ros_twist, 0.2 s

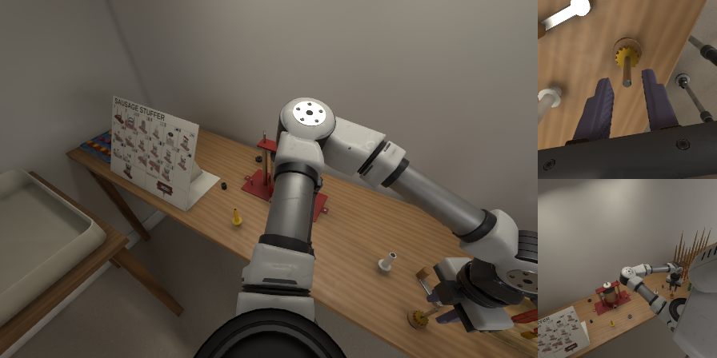R 390 -352 103, 0 -1 -100, -100 -1 0, 28. Base. Camera 251 1 617, 71 1 -70, 1 -100 0

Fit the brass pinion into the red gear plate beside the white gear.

twist: {linear: {x: 0.000, y: -0.001, z: -0.065}, angular: {x: 0.00, y: 0.00, z: 0.00}}
gripper: {position: 0.028}
cmd_vel: {linear: {x: 0.000, y: 0.000}, angular: {z: 0.00}}
